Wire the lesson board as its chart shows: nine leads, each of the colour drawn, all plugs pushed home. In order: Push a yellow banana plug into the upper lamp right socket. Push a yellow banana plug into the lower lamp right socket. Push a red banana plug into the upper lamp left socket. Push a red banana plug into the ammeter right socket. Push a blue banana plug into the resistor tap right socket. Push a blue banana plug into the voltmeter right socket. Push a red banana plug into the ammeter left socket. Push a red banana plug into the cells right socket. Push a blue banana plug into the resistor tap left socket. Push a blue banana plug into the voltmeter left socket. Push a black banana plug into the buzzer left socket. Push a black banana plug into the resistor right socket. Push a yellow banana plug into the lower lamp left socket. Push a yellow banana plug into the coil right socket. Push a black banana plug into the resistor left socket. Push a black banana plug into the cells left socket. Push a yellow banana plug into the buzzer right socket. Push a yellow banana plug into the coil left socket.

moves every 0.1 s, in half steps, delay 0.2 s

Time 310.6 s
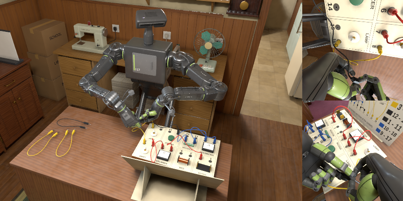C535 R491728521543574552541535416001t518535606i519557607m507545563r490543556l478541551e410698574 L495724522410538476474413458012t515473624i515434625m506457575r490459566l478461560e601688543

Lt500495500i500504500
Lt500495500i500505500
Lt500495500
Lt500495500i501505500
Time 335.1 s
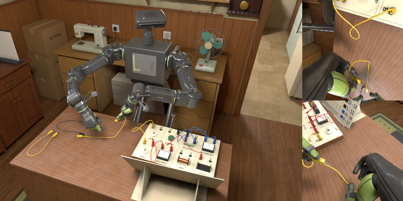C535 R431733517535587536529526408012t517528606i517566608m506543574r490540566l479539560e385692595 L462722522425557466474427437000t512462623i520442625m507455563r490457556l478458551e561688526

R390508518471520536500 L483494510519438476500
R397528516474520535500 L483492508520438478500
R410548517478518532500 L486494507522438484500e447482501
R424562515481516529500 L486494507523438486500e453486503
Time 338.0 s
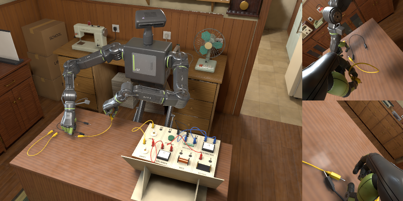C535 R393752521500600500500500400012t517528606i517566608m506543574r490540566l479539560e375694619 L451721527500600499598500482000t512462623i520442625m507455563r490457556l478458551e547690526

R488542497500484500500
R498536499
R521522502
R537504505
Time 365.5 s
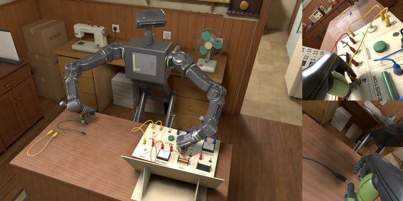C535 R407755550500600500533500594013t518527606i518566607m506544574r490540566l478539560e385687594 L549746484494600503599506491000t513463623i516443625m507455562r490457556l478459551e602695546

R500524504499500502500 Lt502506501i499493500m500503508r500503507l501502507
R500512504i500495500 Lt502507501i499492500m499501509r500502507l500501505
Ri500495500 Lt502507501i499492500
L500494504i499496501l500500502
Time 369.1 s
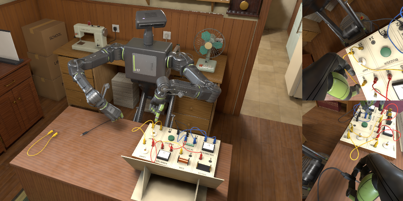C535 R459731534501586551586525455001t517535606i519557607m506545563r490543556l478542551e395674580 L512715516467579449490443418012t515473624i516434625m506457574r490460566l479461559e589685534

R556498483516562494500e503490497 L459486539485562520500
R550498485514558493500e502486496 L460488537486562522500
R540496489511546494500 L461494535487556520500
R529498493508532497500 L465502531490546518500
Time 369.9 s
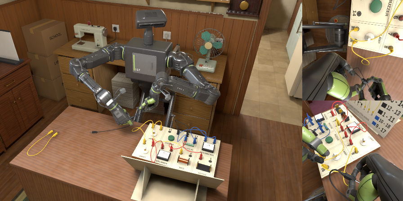C535 R479730528542574552542535416001t517535606i519557607m506545563r490543556l478542551e397671578 L494714530420556479457422455012t515473624i516434625m506457574r490460566l479461559e589692536

hold
L499498502
R499498502
L497500503
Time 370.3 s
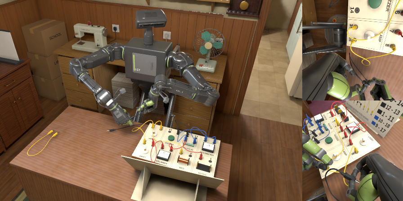C535 R479730528542574552542535416001t517535606i519557607m506545563r490543556l478542551e397671578 L493716531420556480457422455012t515473624i516434625m506457574r490460566l479461559e589692536

L483508504499496502500
L465518505499492502500
L457526499497494501500
Rt503513493 L458528491
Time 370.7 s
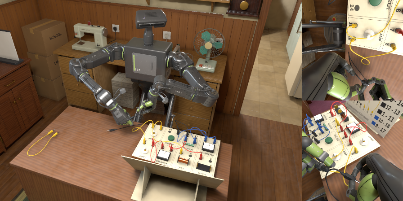C535 R479730528542574552542535416001t517535606i519557607m506545563r490543556l478542551e397671578 L490719531420555477459421454012t515473624i516434625m506457574r490460566l479461559e585694535

L469524486
L480516487i499500501
L492508494
L498502499
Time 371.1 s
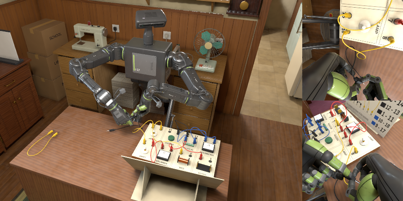C535 R479730528542574552542535416001t518535606i519557607m506545563r490543556l478542551e397671578 L482724528420555476460421454013t515473624i515434625m506457574r490460566l479461559e579697533

hold
Lt500496500i501507499
Li501508499
Lt500496500
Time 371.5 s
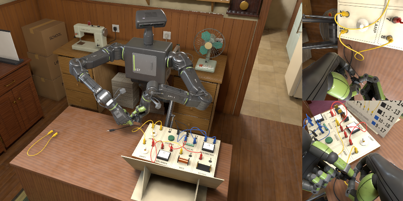C535 R479730528542574552542535416001t519535606i519557607m506545563r490543556l478542551e397671578 L482725528420555476460421454011t515472624i515435626m506457574r490460566l479461559e579698533

Lt500496500i501504500
Li500504500
Lt500496500i500504500
Lt500497499i500504499
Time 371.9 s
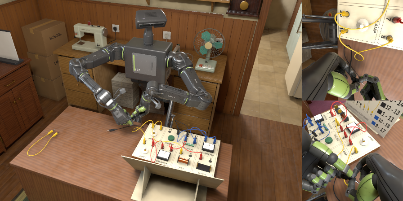C535 R479730528542574552542535416001t519535606i519557607m506545563r490543556l478542551e397671578 L482725528420555476460421454003t515467624i516442626m506457574r490460566l479461559e579698533

Lt501487496i502513495m500500498r500499498l500500499
Lt502479492i504521491m500500497r500500497l500500497
Lt502477491i504523490m500500497r500500497
Lm500500497r500500497l501499497
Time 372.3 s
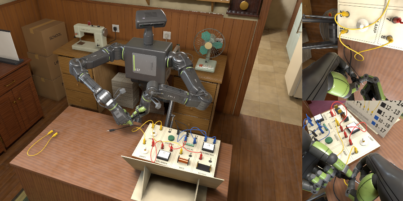C535 R479730527542574552542535416001t519535606i519557607m506545563r490543556l478542551e397671578 L482725528420555476460421454000t515465624i516444625m506457573r490460565l479461558e579698533

Lm500500497r500500497
Lm500500497r500500497l501499498
Lm500500497r500500497l500500498
hold
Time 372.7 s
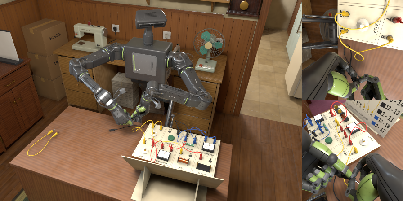C535 R479730527542574552542535416001t519535606i519557607m506545563r490543556l478542551e397671578 L482725528420555476460421454000t515465624i518444626m506456569r490460561l479460555e579698533

Lm500500497r500499497l500500498
hold
Lm500500497l500499498
hold
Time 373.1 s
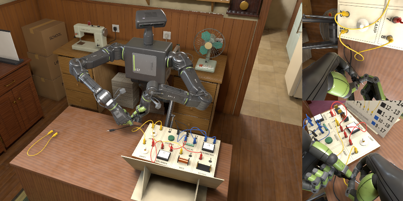C535 R479730527542574552542535416001t519535606i519557607m506545563r490543556l478542551e397671578 L482725528420555476460421454000t515465624i518444626m506456565r490459558l479460552e579698533

Rt501510494i502491496 Lm500499498r500499499l500499499
Rt500504498i500497499
Rt500499500i500501500
Rt500497500i499503500 Lr499499499
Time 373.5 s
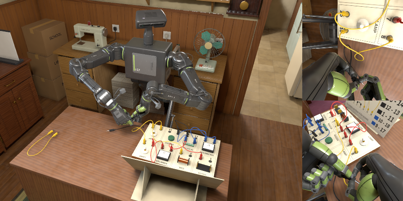C535 R479730527542574552542535416002t519534606i519557607m506545563r490543556l478542551e397671578 L482725528420555476460421454000t515465624i518444626m506456563r490458557l478458551e579698533

Rt500495500i499504500
Rt500493501i499508500m500499504r500499502l500500502
Rt499496500m500500506r500498506l501498505
Rt499499500m500500506r500498504l500499503
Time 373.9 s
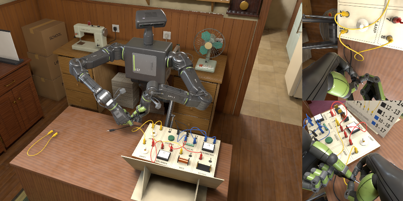C535 R479730528542574552542535416010t519529607i518562607m506544564r490543556l478542551e397671578 L482725528420555476460421454000t513464624i518444626m506455563r490458556l478458551e579698533

Rm500500506r500497504l501498505
Ri500500501m500499505r500498504
R497498501
R481502494r500500502l500500502
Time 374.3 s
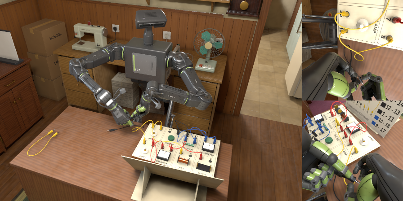C535 R479730528542574552542535416013t518527607i518566607m506544572r490539563l479539557e397671578 L482725528420555476460421454000t513464623i518444626m506455563r490458556l478458551e579698533

R459506484497500501500m500500501r500500502 L501496503
R439508489488502508500r500501501 L515488506501494498500
R429508504479504519500r500501501e466474533 L528478510504486495500
R423502521467508531500e457444549 L523480512507472490500
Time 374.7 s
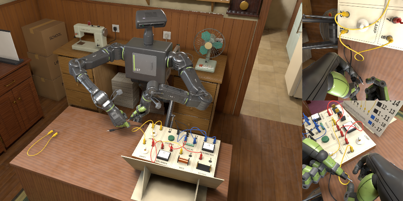C535 R471732525541577549540533415012t518527607i518566608m506543574r490540565l478539559e394672581 L484724528421555475460421453000t513464623i518444626m506455563r490458556l478458551e580697533

R423494532457510538500e457430560 L511488509509456484500
R428504534459508539500e468436554 L504494506512450481500
R435520533465506535500e476456544 L503496503515448480500
R444540528469506532500 L504496502517446481500
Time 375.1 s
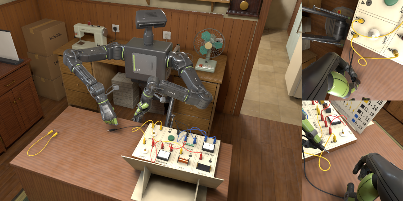C535 R453734529520595522528516405012t518527607i518566608m506543574r490540566l479539559e385659593 L488721529437565458469429437000t513464623i518444626m506455563r490458556l478458551e577694531

R453562523473506527500 L506496502519440482500
R466570518479504519500 L506494502521436483500
R483560510488502512500 L504494500523434486500e475488491
R495538502 L504494500524434491500
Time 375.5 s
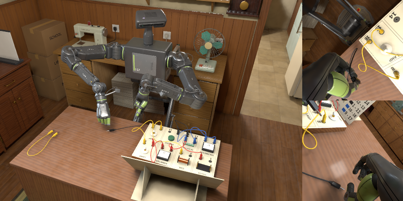C535 R442746534502600502522502402012t518527607i518566608m506543574r490540566l479539559e380664599 L490721528469579447493442419000t513464623i518444626m506455563r490458556l478458551e568693529

R502516501 L509494500525436493500
L510496498528436497500
L511496496528436501500
L511496496527436503500
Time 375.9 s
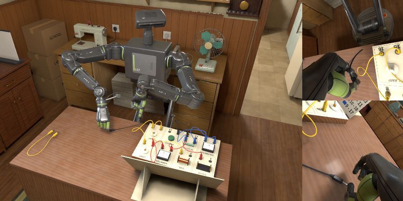C535 R441752534500600500522501402012t518527607i518566608m506543574r490540566l479539559e380669598 L492721528498590456533459415000t513464623i518444626m506455563r490458556l478458551e567692528

L511496496525434507500
L511498494526434511500
L513496495524436515500
L515496496521438516500
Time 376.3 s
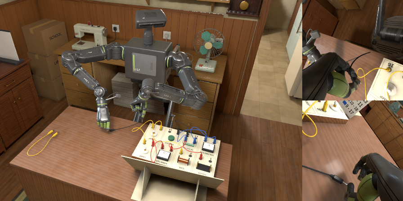C535 R441752534500600500522500402012t518527607i518566608m506543574r490540566l479539559e380668598 L495721528510597478573478435000t513464623i518444626m506455563r490458556l478458551e574695531

L514498497517440516500
L512498497515448515500
L509498500512462512500
L506498501508474508500
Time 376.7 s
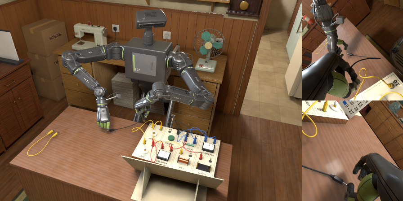C535 R441752534500600500522500402012t518527607i518566608m506543574r490540566l479539559e380668598 L497721527503600496596496472000t513464623i518444626m506455563r490458556l478458551e585698536

hold
hold
hold
R510520507498498499500 L499498502
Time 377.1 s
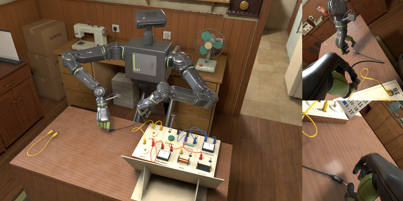C535 R441752534499600500522501402012t518527607i518566608m506543574r490540566l479539559e380668598 L498721527500600500599500483000t513464623i518444626m506455563r490458556l478458551e589699538

R520540513498496499500 L499498502500500500500
R517544512500496500500
R508538506t499505500i500495500e507524490
R503524503
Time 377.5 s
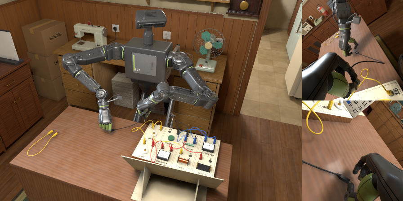C535 R444759535500600500524500403012t518527607i518566608m506543574r490540566l479539559e381674597 L498721527500600500599500483000t513464623i518444626m506455563r490458556l478458551e588699538

R499512502i501495500
Ri501495500
Rt500501499i500495500
Rt500502499i500495500
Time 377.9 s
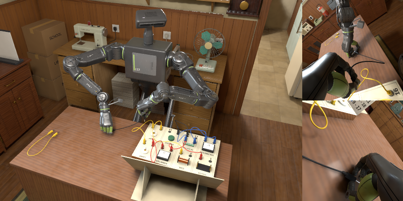C535 R444762535500600500524500403004t517532607i518560608m506543574r490540566l479539559e382676596 L498721527500600500599500483000t513464623i518444626m506455563r490458556l478458551e589699538

Rt501501499i500498499
Rt501506497i501495497m500500497r500500498l500500498
Rt502510494i502491494r500500497l501500497
R500502504t501510495i502490495m500500497r500500497
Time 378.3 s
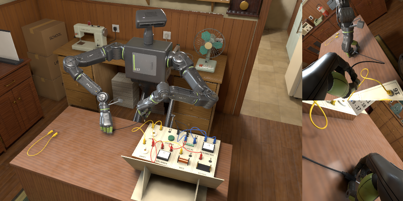C535 R444762535500600500524500403003t517533606i518558607m507543573r490540565l478539559e382676596 L498721527500600500599500483000t513464623i518444626m506455563r490458556l478458551e589699538

R501498503t501511495i502489495m500500497r500500497l501501497
R501478503m500500497r500500497
R501456503m500500497r500500497l500500498
R499440502m500500497r500500497l500500498
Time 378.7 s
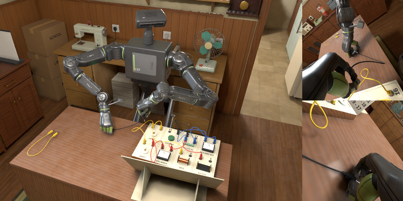C535 R444761535500600500524500403001t517534606i519557607m507543569r490540561l479540555e382675596 L498721527500600500599500483000t513464623i518444626m506455563r490458556l478458551e588699538

R501438503e497456507
R502460501t501511494m500500497r500501498l500501498e498470504
Re500490500
R500496500
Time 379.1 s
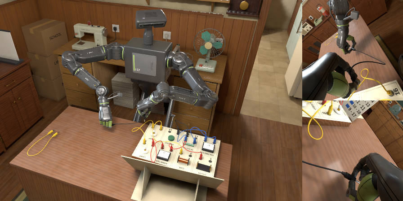C535 R444750536500600500524500403001t517534606i519557607m507543566r490540558l479540553e381668598 L498721527500600500598500483000t513464623i518444626m506455563r490458556l478458551e588699538

Rm500501498r499501499l500501499
hold
R504496502 L506498502
R517480496502498494500r500501499 L529498498500504500500
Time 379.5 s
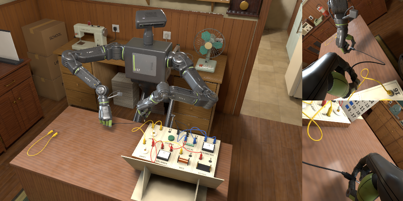C535 R444750535500600500524500403001t517534606i519557607m507544563r490542557l478542551e381668598 L498721527500600500599500483000t513464623i518444626m506455563r490458556l478458551e588699538

R535460489507498488500 L560498491500510500500
R554444482512498483500e526454470 L594498484500514500500
R567436477513496480500e533450464 L615498480500518500500
R576438472517494477500e540460458 L624498480500520500500
